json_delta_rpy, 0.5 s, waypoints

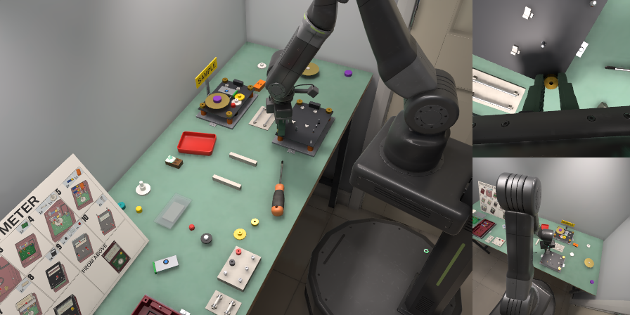R 423 87 54, 0 0 -100, -64 76 0, 18. Base. Camera -84 888 947, 45 -51 -73, -79 -61 -5

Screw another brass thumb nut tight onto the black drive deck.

{"arm": {"position": {"x": -0.3, "y": 0.4, "z": 0.8}, "rotation": {"roll": 0.0, "pitch": 0.1, "yaw": 58.2}, "grip": 0.30}, "base": {"forward": -0.1, "left": 0.2, "turn_left": 0.0}}
